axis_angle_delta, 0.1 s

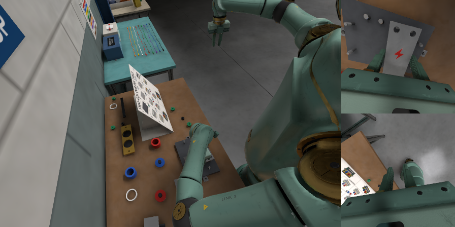R 442 -523 321, 0 0 -100, -87 -50 0, 23. L 318 97 71, 1 0 -100, -71 70 0, 60. Base. Camera 227 429 806, 35 -55 -76, -89 -44 -10

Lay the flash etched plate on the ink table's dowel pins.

right position: 0.0 0.0 0.0
left position: -0.1 -0.2 -1.2; rotation: -0.15 0.08 -0.99 2.5; gripper: 5.0
base: 0.0 0.0 0.0
